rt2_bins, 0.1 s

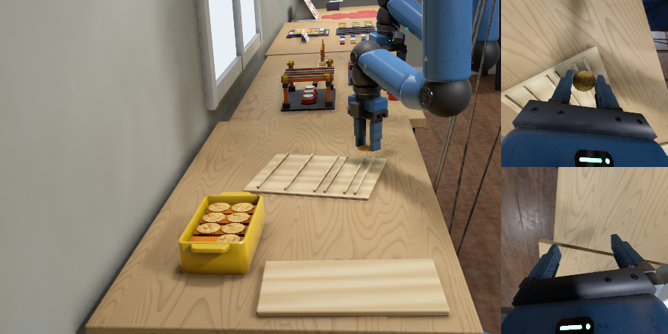R 332 -345 160, 11 -6 -99, 72 70 4, 94. L 284 7 58, 0 0 -100, -86 52 0, 43. Base. Camera -137 1526 568, 42 -84 -33, -90 -42 -7

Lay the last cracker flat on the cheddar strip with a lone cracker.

0 128 128 128 128 128 128 0 131 142 134 128 128 128 140 128 128 128
